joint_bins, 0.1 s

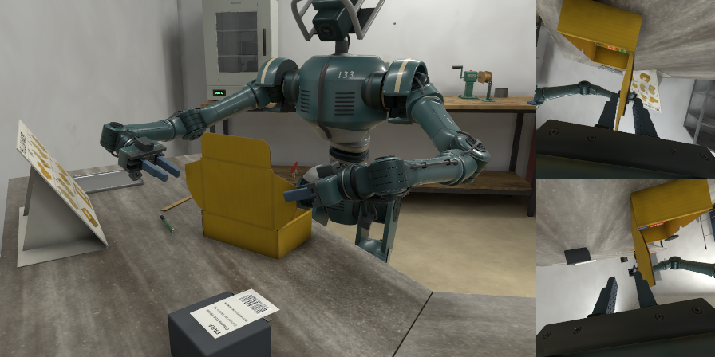R joints 63 34 -47 51 126 -85 98, 592 -172 167, 0 94 -33, -100 0 1, 30. L joints 58 41 -49 67 129 -79 102, 552 157 167, -2 -94 -34, 100 -2 -1, 26. Torso joints 452. Base. Camera 1287 605 466, -78 -55 -30, -57 82 -1

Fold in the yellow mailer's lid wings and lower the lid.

128 128 128 128 128 128 128 69 130 126 121 133 129 137 132 51 127 128 128 128
